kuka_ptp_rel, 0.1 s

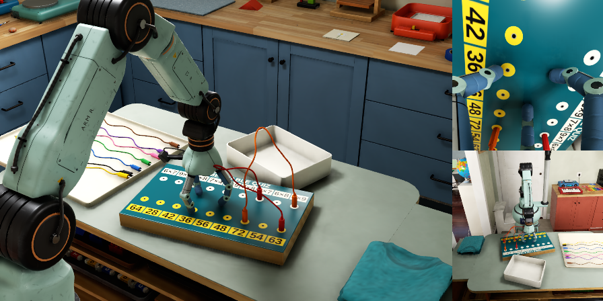R joints -2 29 106 0 36 5, 463 20 853, 0 1 -100, 100 -5 0, 68, tips 0 -44 145, 32 22 145, -37 21 145. Torso joints 248. Base. Camera -496 -724 1669, 71 50 -49, 57 -82 -2

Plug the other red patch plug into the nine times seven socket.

PTP_REL {A1 -0.85, A2 -0.80, A3 0.00, A4 -0.23, A5 0.83, A6 1.48}
GRIP(75.2)
SET_thumb({thumb_x 0.0, thumb_y 1.6, thumb_z -0.2})
SET_index({index_x 3.2, index_y -0.7, index_z 0.8})
